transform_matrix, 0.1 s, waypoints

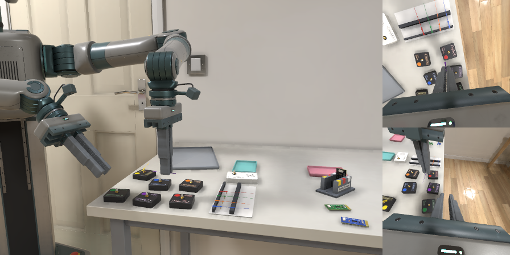R 627 285 99, 51 54 -67, 73 -68 1, 16. L 643 444 83, 0 1 -100, 74 -67 -1, 4. Camera 1376 216 324, -91 37 -17, 38 92 -2
right matrix: 0.452 0.733 0.508 0.627 0.495 -0.680 0.540 0.285 0.742 0.008 -0.671 0.099; gripper: 0.016
left matrix: 0.669 0.743 0.002 0.643 0.743 -0.669 0.010 0.444 0.009 -0.005 -1.000 0.083; gripper: 0.004

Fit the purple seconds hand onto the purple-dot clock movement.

right matrix: 0.456 0.733 0.504 0.627 0.494 -0.680 0.542 0.285 0.740 0.001 -0.672 0.098
left matrix: 0.632 0.775 -0.003 0.640 0.775 -0.632 0.002 0.397 0.000 -0.004 -1.000 0.073; gripper: 0.000
